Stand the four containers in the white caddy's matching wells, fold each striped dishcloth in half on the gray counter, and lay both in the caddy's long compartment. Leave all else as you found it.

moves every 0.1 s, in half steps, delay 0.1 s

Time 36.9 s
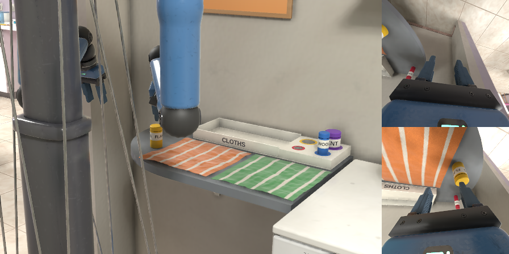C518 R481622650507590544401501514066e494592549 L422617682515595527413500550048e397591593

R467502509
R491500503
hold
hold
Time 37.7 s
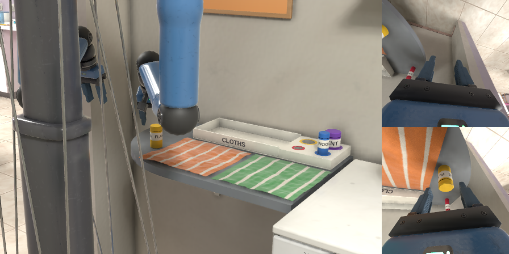C518 R473629654504590544401500510066e493592553 L422617681515595527413500550048e397591593

R502528512
hold
hold
R499500498500500500460
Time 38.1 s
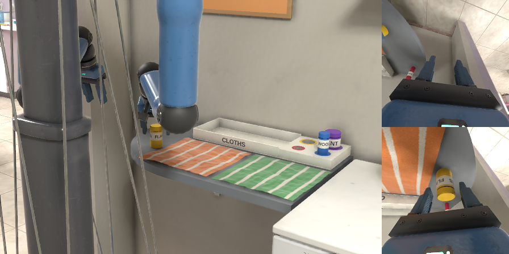C518 R474636657504590544401500510066e493592555 L422617682515595527413500550048e397591593

R500500500500500500460
R500500500500500500460
hold
hold
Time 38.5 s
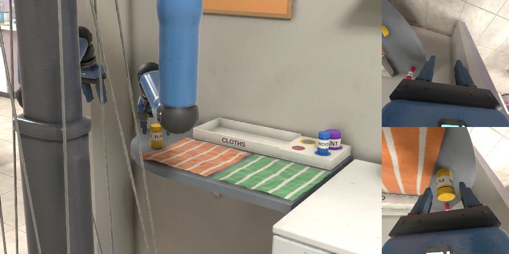C518 R474636657504590544401500510060e493592555 L422617682515595527413500550048e397591593

R500498500500500500460
R500500500500500500460
hold
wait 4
R517468500
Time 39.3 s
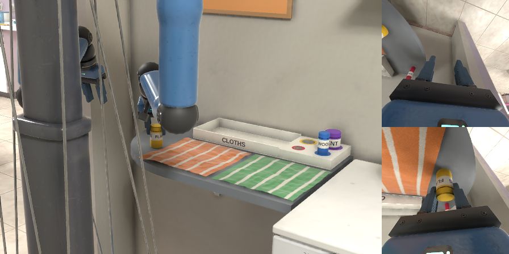C518 R474636657504590544401500510039e493592555 L422617682515595527413500550048e397591593

R536440500
R556432502500502500500
R573438502499506498500
R587458501499510498500
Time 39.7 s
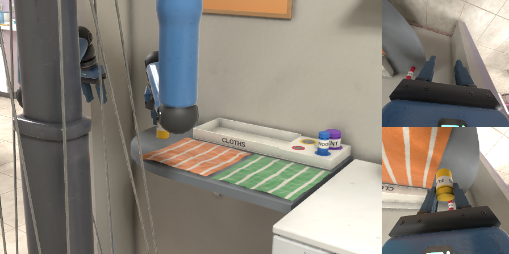C518 R481625657504590544401500511039e493592555 L422617682515595527413500550048e397591593

R598480501500514500500
R603492502500516500500
R603496502499516498500
R603500502499516498500
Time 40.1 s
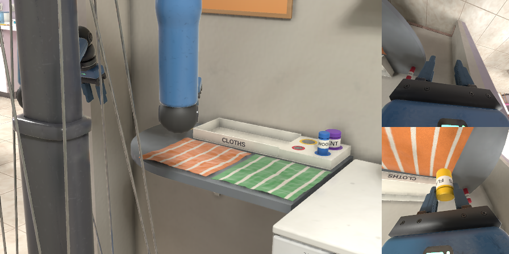C518 R502619658508590543402499520039e494592556 L422617682515595527413500550048e397591593

R604502501500516500500
R604500501500516500500
R604498501499516498500
R603500502499516498500
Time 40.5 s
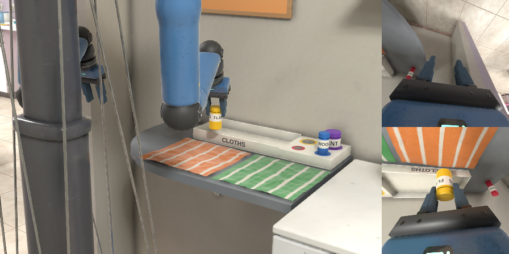C518 R525619658513590542405499531039e496591560 L422617682515595527413500550048e397591593

R603500502499516498500
R603498502501516497500
R602498500502516499500
R602500500500516500500
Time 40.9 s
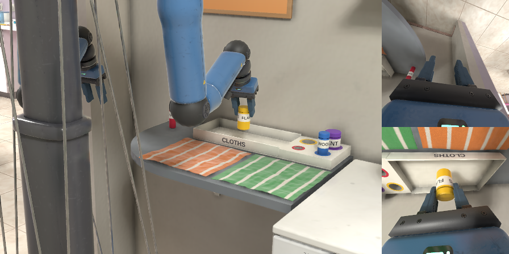C518 R548619658518590540409500542039e501590567 L422617682515595527413500550048e397591593

R604500499499516498500
R602498500499516498500
R598498501500516500500
R581498501500512500500
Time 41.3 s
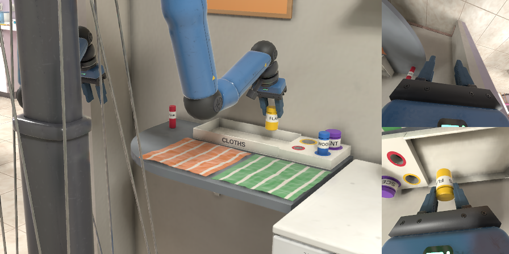C518 R570620658523590537415500553039e510588575 L422617682515595527413500550048e397591593

R559498498499508498500
R530498500
R508498499500502500500
hold
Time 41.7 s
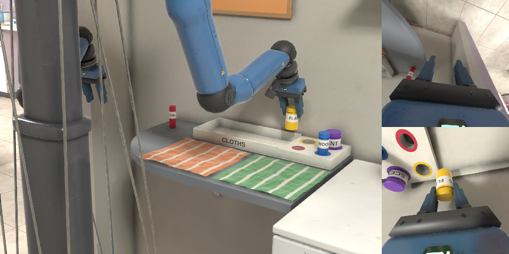C518 R584620658525590536419500558039e517585579 L422617682515595527413500550048e397591593

hold
hold
hold
R520502484
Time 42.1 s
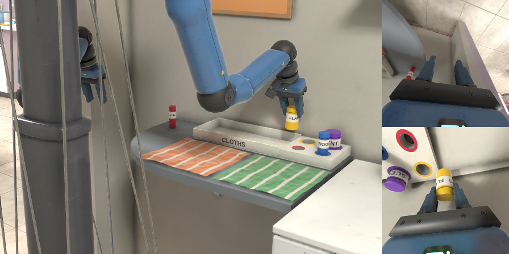C518 R584619658525590535419500558039e517585579 L422617682515595527413500550048e397591593

R542506468
R550508461
R548510462
R533520473
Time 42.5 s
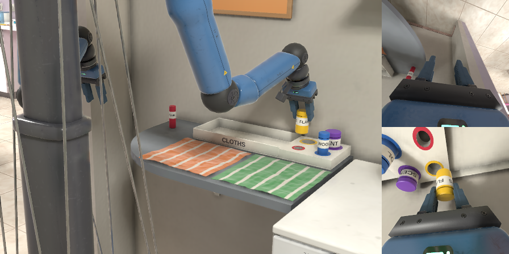C518 R592621651525590536419500558039e519584578 L422617682515595527413500550048e397591593

R515530488
R505538496
R500540500
R498538501
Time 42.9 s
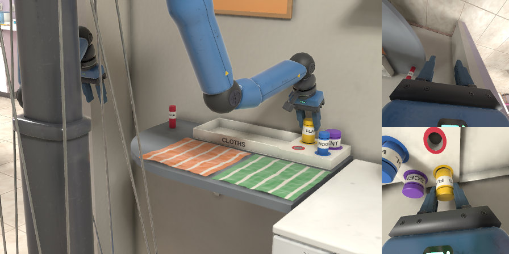C518 R596628649525590535419500558039e521584577 L422617682515595527413500550048e397591593

R499534498
R499520498
R500506500
hold
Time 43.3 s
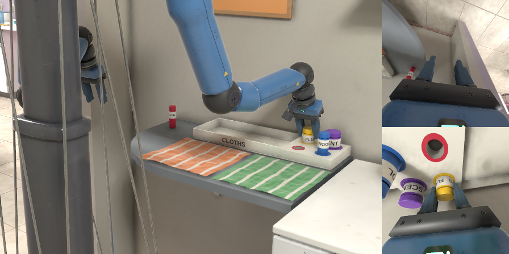C518 R596634649525590536419500558039e520585576 L422617682515595527413500550048e397590593

hold
R500502500500500500514
hold
hold
hold
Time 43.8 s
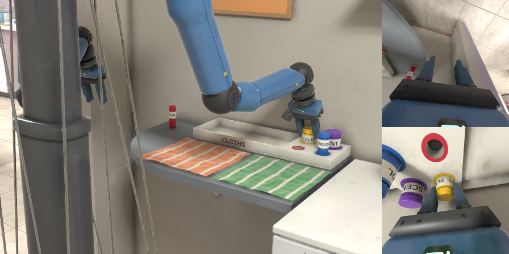C518 R596634649526590535419500558040e520585576 L422617682515595527413500550048e397590593

R500498500
hold
R495480498
R484448491
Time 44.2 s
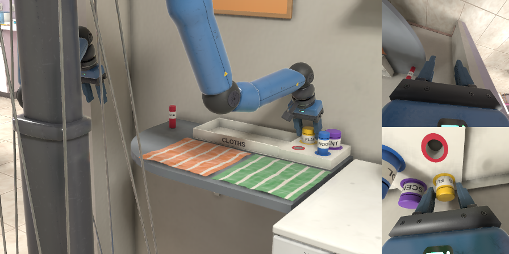C518 R596634649526590535419500558053e520585576 L422617682515595527413500550048e397591593

R461436499500498500497
R433452520500494500500
R412472540500492500500
R405488549500492500500
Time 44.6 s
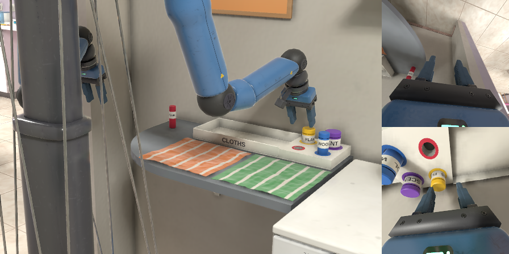C518 R587623650525590536418500557050e516586575 L422617681515595527413500550048e397591593

R406494552500492500500
R405498550501490502500
R405498550501490502500
R405498550501492502500
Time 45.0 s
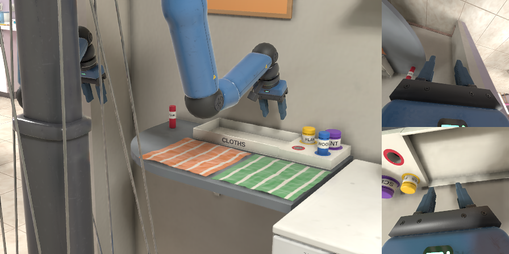C518 R566622661523590537414500551050e509588575 L422617682515595527413500550048e397591593

R405498550500492500500
R404498551500490500500
R404498551500490500500
R405496550501490502500
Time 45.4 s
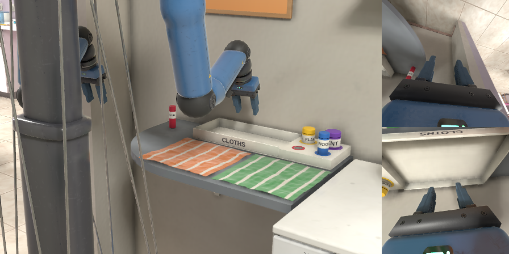C518 R545621672520590539411501546050e504588578 L422617682515595527413500550048e397591593

R406496552501490502500
R405498550500492500500
R405498550500492500500
R405496550501490502500
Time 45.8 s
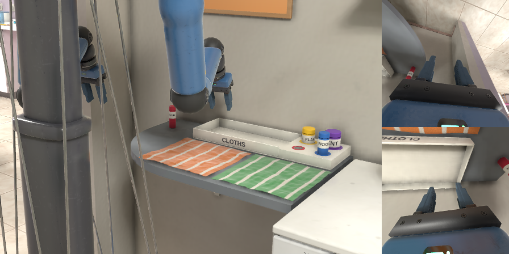C518 R524621684518590540408501540050e499586584 L422617682515595527413500550048e397591593

R405496550501490502500
R405498550500492500500
R405496550500492500500
R407496550501490502500
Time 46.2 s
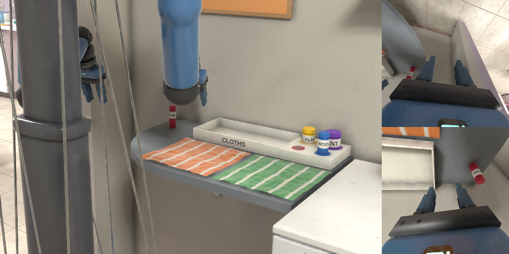C518 R503620695515590541406501534050e494583593 L422617682515595527413500550048e397591593

R418496544501492502500
R437498533500494500500
R461498520502496499500
R484498508
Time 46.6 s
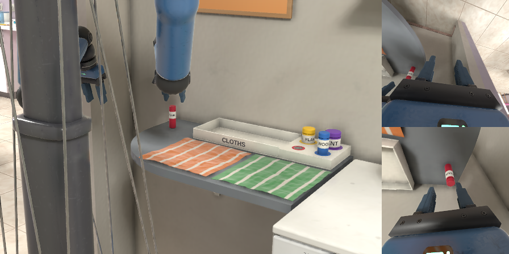C518 R486620705513590542404500528050e488578601 L422617682515595527413500550048e397591593

hold
hold
hold
R503530509
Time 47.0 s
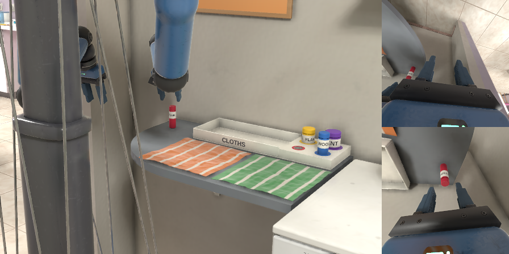C518 R484620706512590542404500527050e487577602 L422617682515595527413500550048e397591593

R505558521
R506560523
R507548521
R504528511
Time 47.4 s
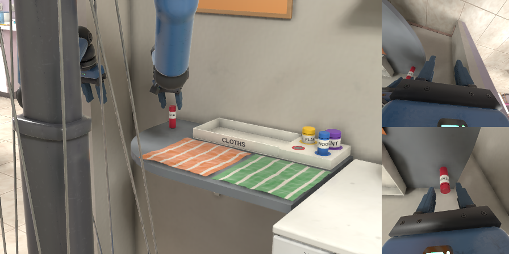C518 R485629709512590542404500527050e487575605 L422617682515595527413500550048e397591593

R501508504
hold
R499498498500500500460
R500498500500500500460
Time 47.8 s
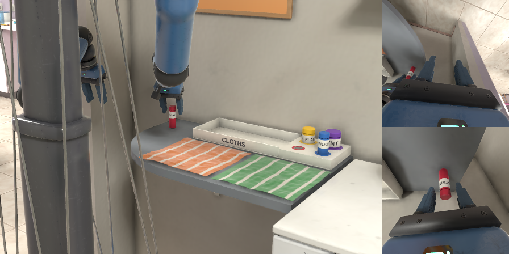C518 R485633711512590542404500527050e487574607 L422617682515595527413500550048e397591593

R500500500500500500460
R500500500500500500460
R500500500500500500470
hold
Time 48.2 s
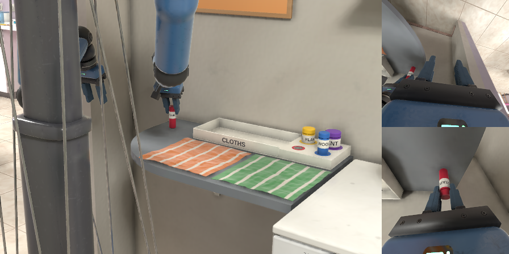C518 R485633711512590542404500527024e487574607 L422617682515595527413500550048e397591593

hold
hold
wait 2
R515468488
R530436477
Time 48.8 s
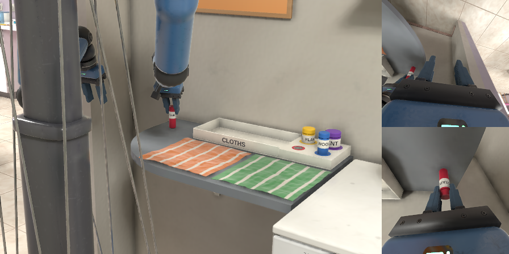C518 R485632711512590542404500527023e487574607 L422617682515595527413500550048e397591593

R549428464500502500500
R561438451500504500500
R575460442498506501500
R584482436498508501500
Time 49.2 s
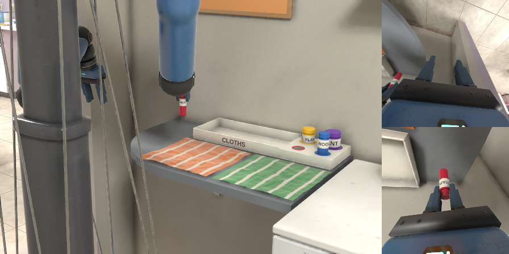C518 R497618702513590543404500529023e491579599 L422617682515595527413500550048e397591593

R585494436500510500500
R585500434499512498500
R587500433499512498500
R587500433500510500500
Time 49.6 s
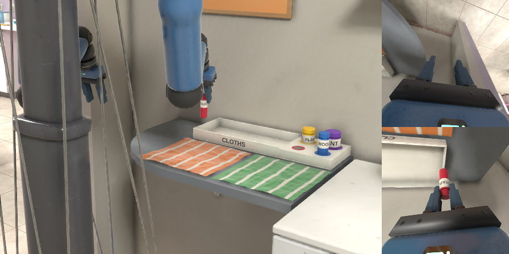C518 R515617687516590541407500536023e497585588 L422617682515595527413500550048e397591593

R585500434500510500500
R585500434499510498500
R585500436499510498500
R585500436500512500500
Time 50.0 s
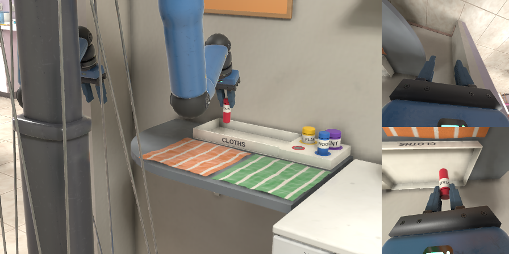C518 R534617672519590540410500543023e500588577 L422617682515595527413500550048e397591593

R583500435500512500500
R585500434499510498500
R585500434497510499500
R585498434498510501500
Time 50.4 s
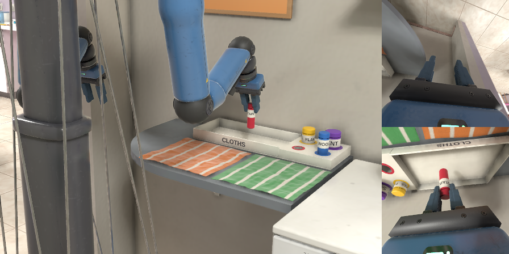C518 R553617658522590538414500550023e502590570 L422617682515595527413500550048e397591593

R583500435500510500500
R580500438499510498500
R567500449499510498500
R548498462500508500500
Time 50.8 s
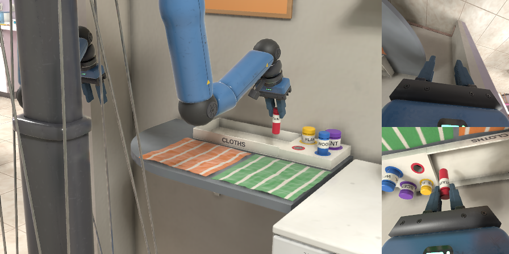C518 R571617644525590536417500556023e505590567 L422617682515595527413500550048e397591593

R525498481
R509500495
R500500500
hold
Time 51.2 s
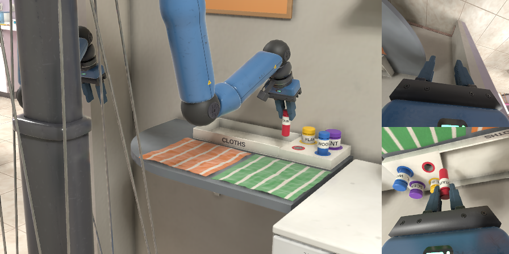C518 R576617640525590536419500559023e507590566 L422617682515595527413500550048e397591593

hold
hold
R521502486
R539506473
R542512470
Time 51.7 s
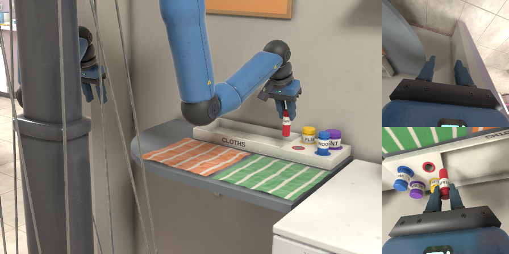C518 R577617639526590536419500558023e507590566 L422617682515595527413500550048e397591593

R536516475
R522524484
R508530493
R499536498
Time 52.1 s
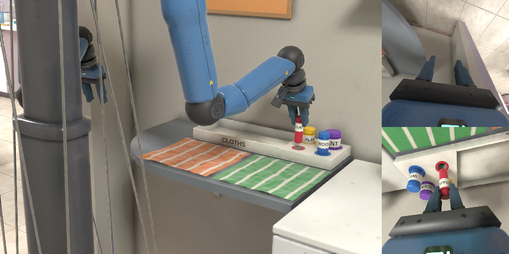C518 R585621634525590536419500558023e509589566 L422617682515595527413500550048e397591593

R498538501
R498536501
R500530500
R500518500
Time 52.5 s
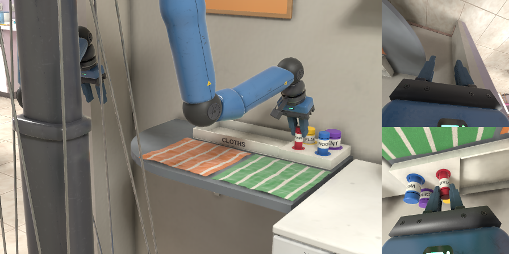C518 R585629634525590536419500559023e508590564 L422617682515595527413500550048e397591593

hold
hold
R499500498500500500514
hold
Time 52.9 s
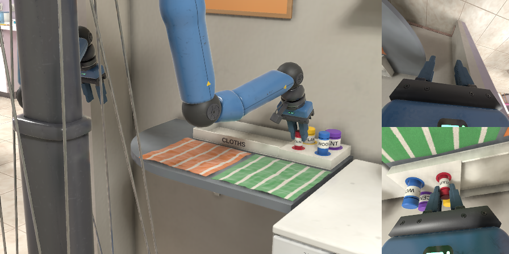C518 R585632634526590536419500559023e507590564 L422617682515595527413500550048e397590593

R500500500
hold
hold
hold
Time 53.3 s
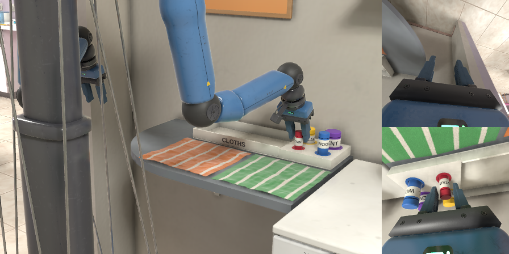C518 R585632634526590536419500559037e507590564 L422617682515595527413500550048e397591593

R499496498 L506500498
R492478488 L533506486
R484458478500498500500 L565514475500502500500
R478458474496488499500 L582516467501508502500
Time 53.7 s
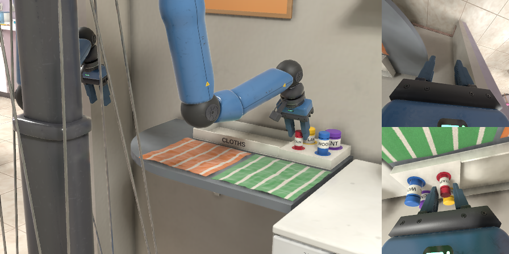C518 R584628632526590536419500558037e507590563 L427618680515595527413500550048e396590593

R478468474491476499511 L583516464499514503500
R479484478490470497500 L584518466497522503500
R482496485490468497500 L586518467498528505500
R485504488489468500500 L579516470498532507500
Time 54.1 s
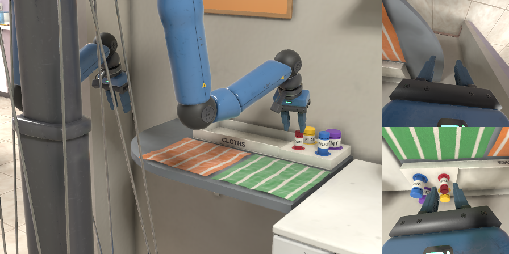C518 R579623627521591535410504543039e505591561 L446622672515596524421498561048e392591596

R488506489491470499500 L570514471498536507500
R488508489491470499500 L567514472496538506500
R488508489489468500500 L563512474496536506500
R488510489489466498500 L561512474498536507500
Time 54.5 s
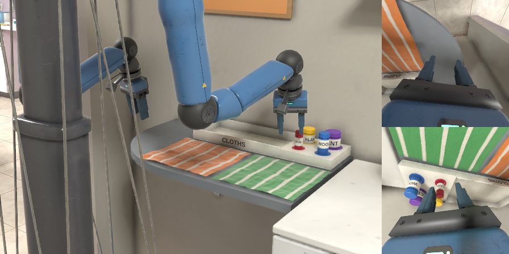C518 R576624624513594532402507519048e505591561 L461625666516597518440495580048e395591602

R486514490490466497500 L559512475498536507500
R486514490490466497500 L557512476496536508500
R488512489489466498500 L557512476496534508500
R488512489489464498500 L557510476498534505500
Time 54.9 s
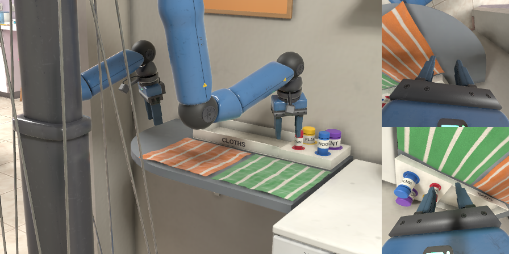C518 R573627622508596527401510492048e505591562 L474628660514598513464493593048e402592608

R488514489489464498500 L557510476498534505500
R488514489489466498500 L557510476498534507500
R488514489489466498500 L557512476498534507500
R488512489489464498500 L557512476498534507500
